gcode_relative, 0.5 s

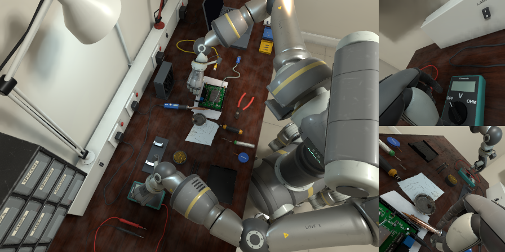R 324 -483 91, 0 0 -100, 68 73 0, 4, tips 13 27 103, 13 51 104, 5 37 62, -8 34 55, -18 33 50. L 707 -182 66, 0 0 -100, -100 0 0, 38, tips 13 -5 105, 13 -74 105, 5 -37 62, -8 -34 56, -18 -33 50. Camera 618 25 945, -19 -39 -90, -89 45 -1

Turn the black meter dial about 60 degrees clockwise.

T1 G91 G1 X0.1 Y0.4 Z-13.0 A0.0 B0.0 C0.0 S11.6
T2 G91 G1 X0.3 Y0.1 Z-1.0 A0.0 B0.0 C0.0 S37.6
T2 M100 (index) 0.0 2.1 1.0
